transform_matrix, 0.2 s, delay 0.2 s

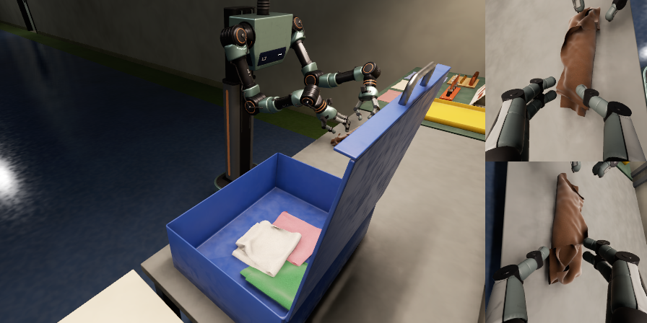R 592 -83 886, 45 54 -71, 85 0 53, 51, tips 0 -35 146, 12 34 147, -12 33 147. L 640 83 907, 28 -56 -78, -94 0 -34, 30, tips 0 24 146, 12 -24 147, -12 -22 146. Base. Camera 1051 -1263 1458, -56 63 -54, 74 67 0
right matrix: -0.283 0.846 0.452 0.592 0.844 -0.004 0.536 -0.083 0.455 0.533 -0.713 0.886; gripper: 0.051; thumb: 0.000 -0.035 0.146; index: 0.012 0.034 0.147; middle: -0.012 0.033 0.147
left matrix: -0.195 -0.939 0.284 0.640 -0.826 0.001 -0.564 0.083 0.529 -0.344 -0.776 0.907; gripper: 0.030; thumb: 0.000 0.024 0.146; index: 0.012 -0.024 0.147; middle: -0.012 -0.022 0.146
base: 0.000 0.000 0.000

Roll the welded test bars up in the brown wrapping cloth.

right matrix: -0.292 0.835 0.467 0.591 0.843 -0.006 0.537 -0.083 0.451 0.551 -0.702 0.866; gripper: 0.052
left matrix: -0.195 -0.939 0.284 0.640 -0.826 0.001 -0.563 0.083 0.529 -0.344 -0.776 0.907; index: 0.012 -0.023 0.147; middle: -0.012 -0.023 0.146
